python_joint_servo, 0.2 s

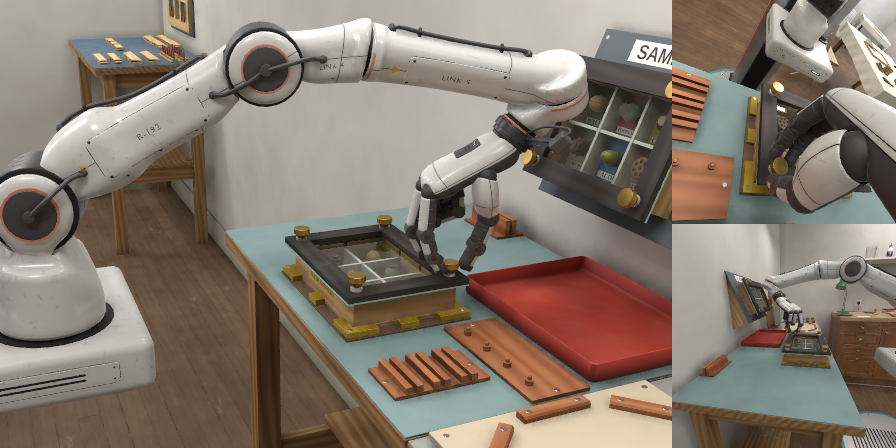R joints 15 53 47 -61 157 122, 626 -145 93, 1 1 -100, -92 39 0, 19, tips 21 46 176, 35 87 178, 9 87 178, -14 59 80, -31 59 73. Torso joints 469. Base. Camera 14 -1145 555, 37 87 -33, 92 -39 1
arm.servo_j([0.254, 0.923, 0.827, -1.066, 2.732, 2.124])
arm.gripper.move(0.019)
arm.move_thumb(0.021, 0.046, 0.176)
arm.move_index(0.035, 0.087, 0.178)
arm.move_middle(0.009, 0.087, 0.178)
arm.move_ring(-0.014, 0.059, 0.080)
arm.move_little(-0.031, 0.059, 0.073)
torso.move(0.469)
base.move(0.000, 0.000, 0.000)

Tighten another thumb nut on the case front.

arm.servo_j([0.189, 0.896, 0.875, -1.214, 2.692, 1.859])
arm.gripper.move(0.023)
arm.move_thumb(0.021, 0.044, 0.176)
arm.move_index(0.035, 0.089, 0.178)
arm.move_middle(0.009, 0.088, 0.178)
arm.move_ring(-0.014, 0.060, 0.080)
arm.move_little(-0.030, 0.059, 0.073)
